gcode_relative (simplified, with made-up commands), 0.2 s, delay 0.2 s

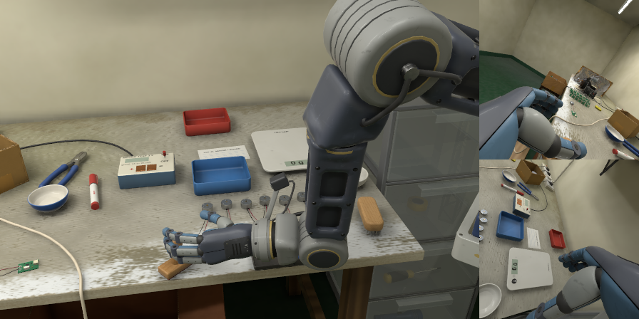R 591 -15 295, 0 0 -100, 100 0 0, 81, tips 13 -10 103, 18 89 104, 3 90 105, -11 90 102. L 653 451 121, 98 -13 -16, -14 -99 -2, 61, tips 13 -2 104, 18 -76 106, 3 -76 105, -10 -77 102. Camera 218 869 574, 54 -69 -49, -80 -60 -2

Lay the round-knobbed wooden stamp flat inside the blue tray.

T2 G91 G1 X0.7 Y0.2 Z-0.6 A0.0 B0.0 C0.0 S62.0
